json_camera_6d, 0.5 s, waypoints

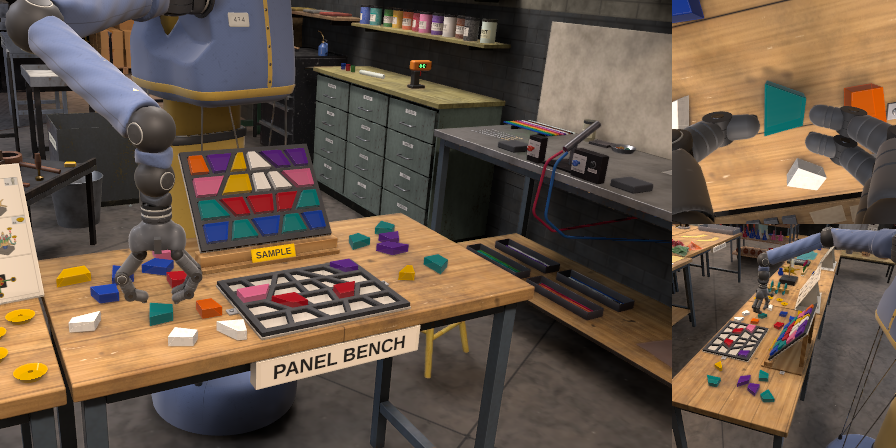R -365 157 1422, -4 94 34, 97 -4 24, 46, tips 0 -35 159, 15 33 160, -15 33 160. Base. Camera 693, 6 -94 -34
{"arm": {"position": [-0.365, 0.157, 1.422], "rotation": [-0.243, -0.337, 0.909, 0.969, -0.042, 0.244], "gripper": 0.046, "thumb": [0.000, -0.035, 0.159], "index": [0.015, 0.033, 0.160], "middle": [-0.015, 0.033, 0.160]}, "base": [0.000, 0.000, 0.000]}

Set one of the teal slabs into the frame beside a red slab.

{"arm": {"position": [-0.366, 0.178, 1.432], "rotation": [-0.243, -0.337, 0.910, 0.969, -0.041, 0.243], "gripper": 0.046, "thumb": [0.000, -0.035, 0.159], "index": [0.015, 0.033, 0.160], "middle": [-0.015, 0.033, 0.160]}, "base": [0.000, 0.000, 0.000]}
